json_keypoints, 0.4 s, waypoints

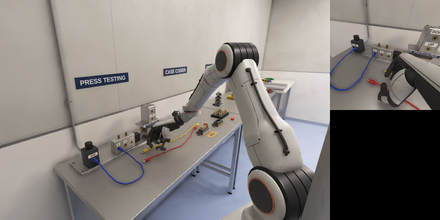R 660 56 44, -20 46 -86, 92 39 0, 11, tips 25 43 155, 25 90 157, 9 62 105, -14 57 94, -30 55 84. Base. Camera -102 382 529, 85 -44 -30, -46 -89 -1
{"arm": {"points": [684.3, 0.2, 147.9, 646.1, 49.6, 44.3, 674.6, 61.8, 44.2], "thumb": [24.5, 43.5, 154.8], "index": [24.6, 89.9, 156.7], "middle": [8.9, 61.7, 105.4], "ring": [-13.9, 57.1, 93.8], "little": [-29.9, 55.3, 84.3]}, "base": [0.0, 0.0, 0.000]}

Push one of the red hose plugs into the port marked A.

{"arm": {"points": [677.3, 12.8, 141.9, 637.7, 61.6, 38.3, 669.1, 75.0, 38.2], "thumb": [24.6, 41.5, 154.8], "index": [24.6, 91.9, 156.7], "middle": [8.8, 61.9, 105.8], "ring": [-14.0, 57.1, 94.0], "little": [-30.2, 55.5, 83.4]}, "base": [-0.3, 0.6, 0.000]}
